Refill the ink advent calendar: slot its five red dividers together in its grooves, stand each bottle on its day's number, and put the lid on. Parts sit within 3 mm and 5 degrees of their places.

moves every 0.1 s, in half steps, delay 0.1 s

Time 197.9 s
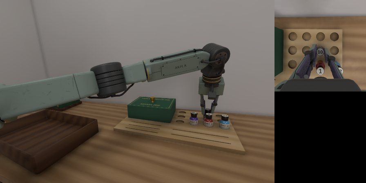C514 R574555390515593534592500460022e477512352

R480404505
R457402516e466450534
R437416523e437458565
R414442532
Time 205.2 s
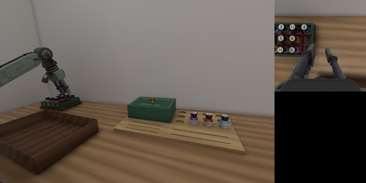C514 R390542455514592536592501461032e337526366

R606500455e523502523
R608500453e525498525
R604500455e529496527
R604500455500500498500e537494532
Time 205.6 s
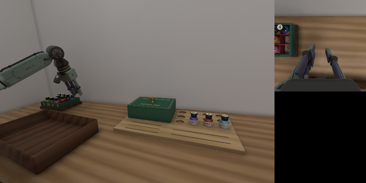C514 R412542446515592536592501461032e342526371

R608500453e544492536
R608502453e546492536
R604500457e554488539
R604498455e558488539
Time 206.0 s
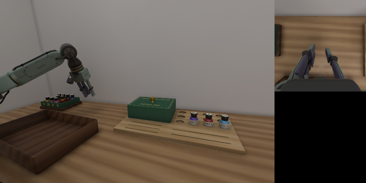C514 R434542436515592537592500461032e352524379

R604500455502502498500e560486539
R606500453e568484537
R604498455e576484536
R606502453e581486534
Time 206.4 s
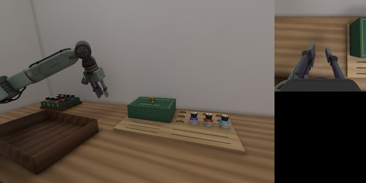C514 R455542427516591537592500460032e366521386

R604502455e587482530
R604500455e591482526
R604498455e593484522
R604500455502500498500e591484516
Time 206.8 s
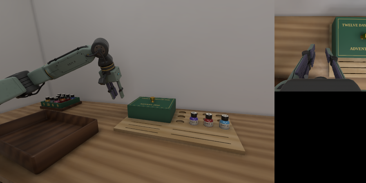C514 R477542417516591537592500460032e385517392

R608500453e600480511
R606502455e602484505
R604498455e602482499
R606498453502502498500
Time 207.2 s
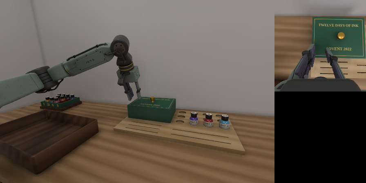C514 R499542408516591538592500461032e406513393

R606500453
R604500455
R606500453e599486475
R604500455e596484468
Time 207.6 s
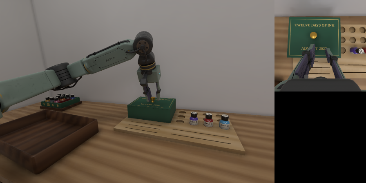C514 R521542398516591538592500460032e428511389

R602500455502500498500e594486462
R604500455e596492454
R606498455502502498500e599494447
R604500457e593492440
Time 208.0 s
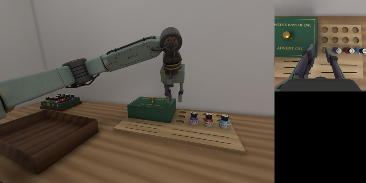C514 R542542388516591539592500460032e449509379

R606502455e593492430
R606504455502500498500e594494418
R604504455e590496408
R600506459e587498398
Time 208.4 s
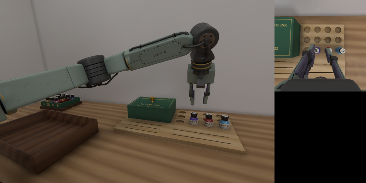C514 R564543379517590539592501460032e469507362

R582510466e571500405
R559512477
R535512488
R516510495
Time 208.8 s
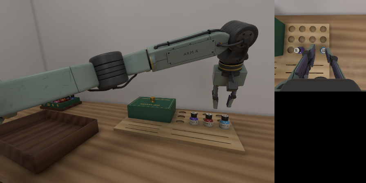C514 R579545372517590539592500460032e481507344

R506506502
hold
hold
hold
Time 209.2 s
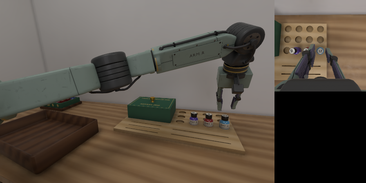C514 R581546371517590540592500460032e481507344

R500524500
R500546500
R500556500
R500544500
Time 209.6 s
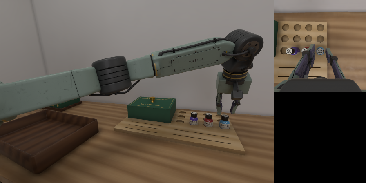C514 R581553372517590540592500460032e481511346

R500528500
R500516500
R500506500
hold
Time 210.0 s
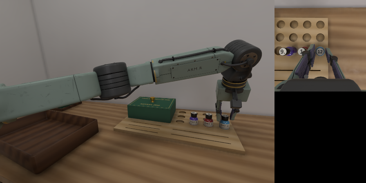C514 R581557371518590540592500460032e480514347

hold
R500502500500500500480
hold
hold
hold
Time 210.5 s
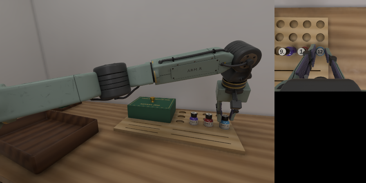C514 R581557371518590540592500460023e480514347

hold
hold
hold
hold
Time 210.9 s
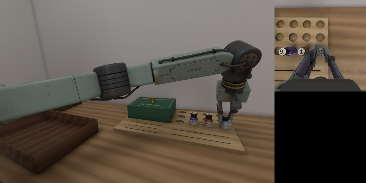C514 R581557371518590540592500460022e480514347

R500478500
R498452500
R496420502
R490400506e497444486
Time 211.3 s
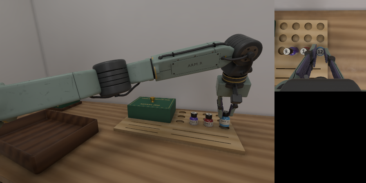C514 R580549372518590540591500460022e481510346

R471394513
R451404522502500500500
R426438539
R408470548e413490606
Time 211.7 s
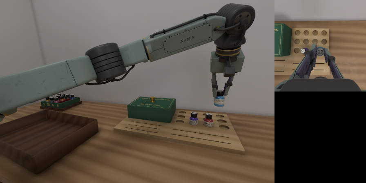C514 R571530376518589541591500459022e473501354

R395494553e403500608
R391500553e401504595
R395502551e408510578
R400502547e411510566
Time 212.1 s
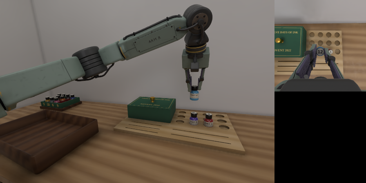C514 R550529387518589541591500459022e453501375

R434502531e440506539
hold
R498504500
hold
